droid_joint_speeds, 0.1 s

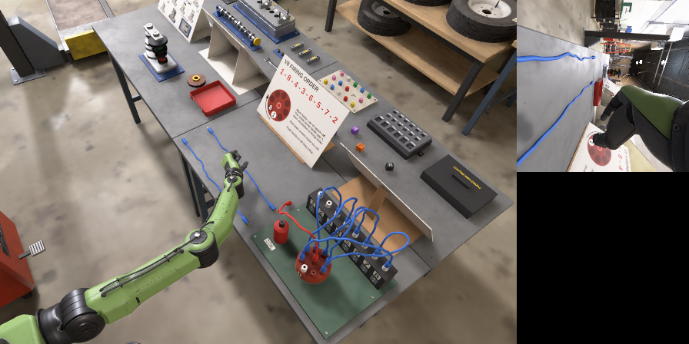R joints -20 86 49 13 30, 429 -833 929, 32 -81 -50, 95 30 11, 17, tips 15 25 125, 15 69 126, 7 44 74, -10 40 66. Torso joints 598. Base. Camera -380 -409 2113, 50 -31 -81, -53 -85 0

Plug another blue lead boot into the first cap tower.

[0.41, -0.22, 0.55, -1.77, 0.05, 0.83, 0.000, 0.000, 0.000, 0.000, 0.000, 0.000, 0.000, 0.000, 0.000, 0.000, 0.000, 0.000, -0.007, 0.000, 0.000, 0.00]
